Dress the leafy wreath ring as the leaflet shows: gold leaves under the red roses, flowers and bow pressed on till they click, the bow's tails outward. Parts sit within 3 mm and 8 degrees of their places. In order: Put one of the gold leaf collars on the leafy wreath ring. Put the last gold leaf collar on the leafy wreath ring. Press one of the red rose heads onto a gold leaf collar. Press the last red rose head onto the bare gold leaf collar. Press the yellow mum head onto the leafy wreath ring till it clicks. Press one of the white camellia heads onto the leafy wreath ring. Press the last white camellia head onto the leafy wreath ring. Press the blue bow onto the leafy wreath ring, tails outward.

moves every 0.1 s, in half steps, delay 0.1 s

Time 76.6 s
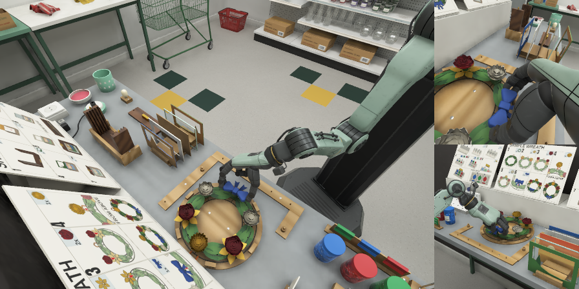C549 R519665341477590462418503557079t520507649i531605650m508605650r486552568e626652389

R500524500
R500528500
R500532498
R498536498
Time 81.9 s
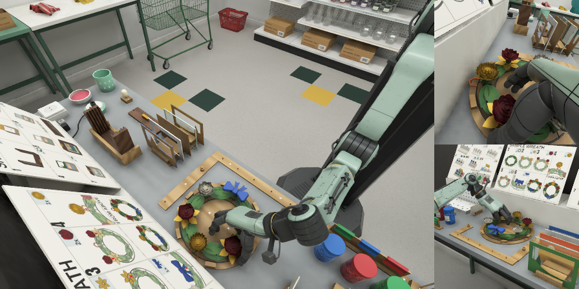C549 R511672300469591473435500576095t519499649i531612650m508613650r487548580e610633358

hold
R497498494
R497496488502502500500
R499486492
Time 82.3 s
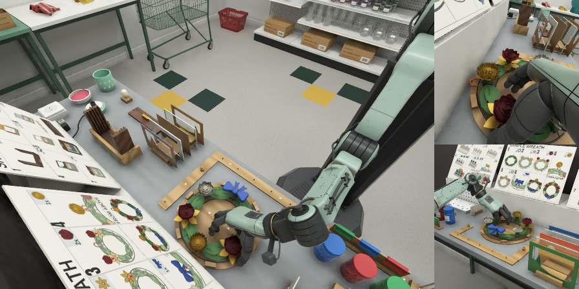C549 R511672300469591473435500576095t519499649i531612650m508613650r487548580e610633357

R500472498500500500500
R498446500
R500422504
R509410513500498500500
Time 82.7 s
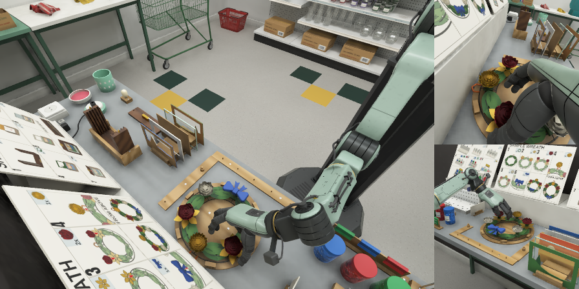C549 R511663299469591474435500576095t519499649i531612650m508613650r487548580e609631356

R521416528500496498500
R533440545500490498500
R540464556500486500500
R547478565500484502500
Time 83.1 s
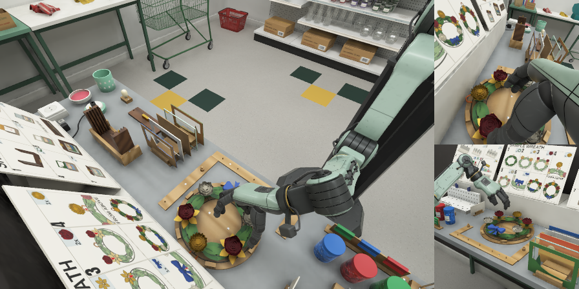C549 R516647306470591471431500573095t519499649i531612650m508613650r487548580e609633358

R552482573500482500500
R557484578500482500500
R559482582500482500500
R559482580502482500500
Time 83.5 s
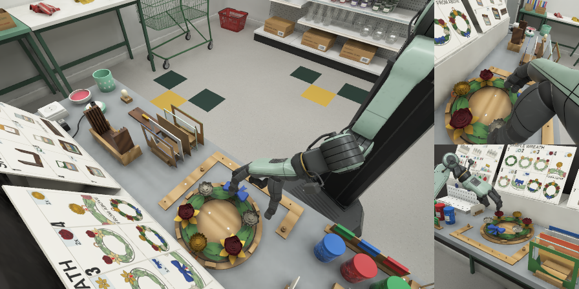C549 R528642322473591467422500563095t519499649i531612650m508613650r487548580e618644370

R554484575502482500500
R545488564500484498500
R531492545500490498500
R519496526
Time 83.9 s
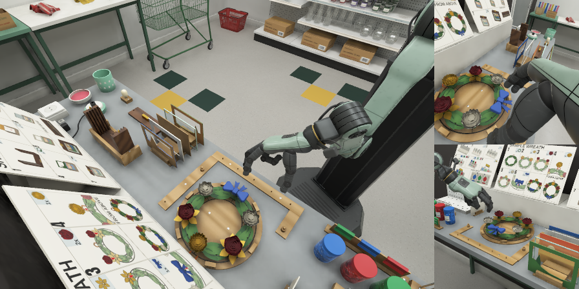C549 R539638337477590464415500553095t519499649i531612650m508613650r487548580e625651382

R509500509502498498500
hold
R498500500500500500500
hold
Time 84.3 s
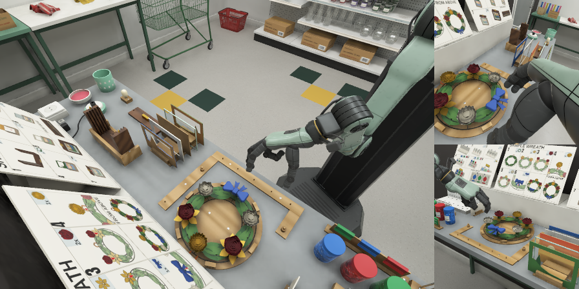C549 R541638339479591464414500551095t519499649i531612650m508613650r487548580e627651384

hold
hold
hold
hold
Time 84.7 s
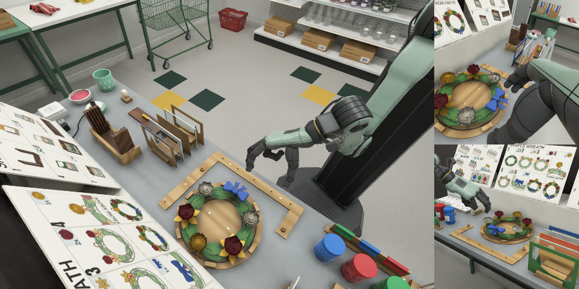C549 R541638339478591464414500551095t519499649i531612650m508613650r487548580e627651384

hold
hold
hold
hold
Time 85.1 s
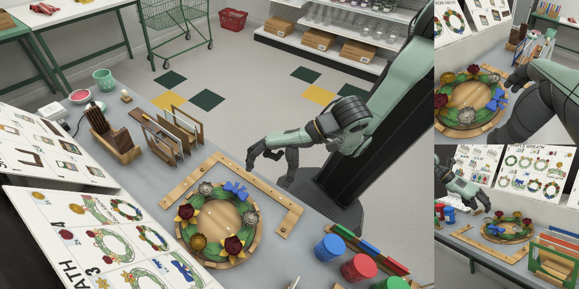C549 R541638339478591464414500551095t519499649i531612650m508613650r487548580e627651384

done
